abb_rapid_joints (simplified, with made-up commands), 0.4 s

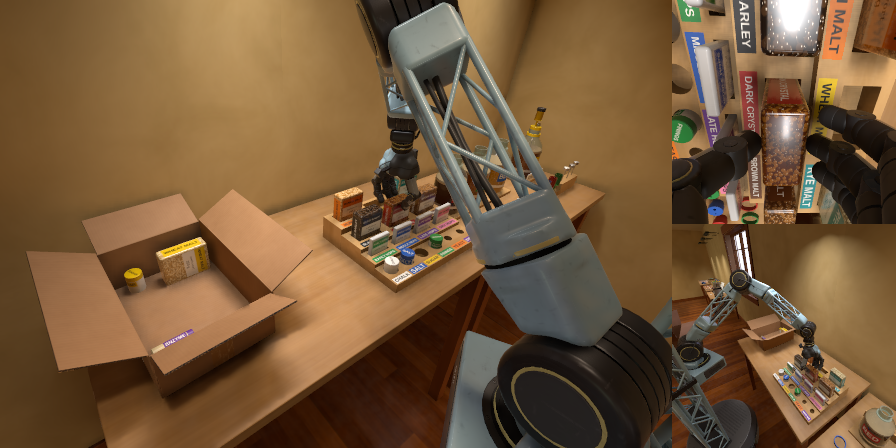R joints 30 45 -42 95 32 45 -54, 426 -646 139, -3 -16 -99, 88 -47 5, 41, tips 0 -33 176, 30 40 178, 0 31 180, -30 41 178. Torso joints 504. Base. Camera 231 338 667, 32 -78 -54, -91 -40 5
MoveAbsJ [29.9,45.0,-41.5,94.8,31.8,45.2,-54.2], v10, fine, tool0;
g_MoveTo 40.9;
Set_thumb [0.0,-33.2,175.6];
Set_index [30.3,40.0,178.1];
Set_middle [0.0,31.0,179.7];
Set_ring [-30.3,40.6,178.0];
Set_torso [503.7];
Set_base [0.0,0.0,0.0];

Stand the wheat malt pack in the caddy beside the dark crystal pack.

MoveAbsJ [21.6,40.7,-44.9,96.0,29.8,49.1,-48.6], v300, fine, tool0;
g_MoveTo 47.1;
Set_thumb [0.0,-36.0,175.5];
Set_index [30.3,35.9,178.1];
Set_middle [0.0,34.7,178.1];
Set_ring [-30.3,36.4,178.0];
